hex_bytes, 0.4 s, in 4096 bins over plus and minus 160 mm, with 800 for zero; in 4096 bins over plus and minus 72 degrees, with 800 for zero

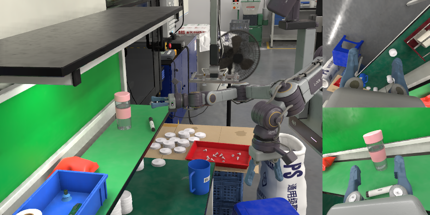R -52 522 1540, -100 1 -3, -3 0 100, 72. L 251 522 880, 0 100 -1, -98 0 -20, 72. Base. Camera 937, -1 33 94, 100 4 0

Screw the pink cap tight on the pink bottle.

done
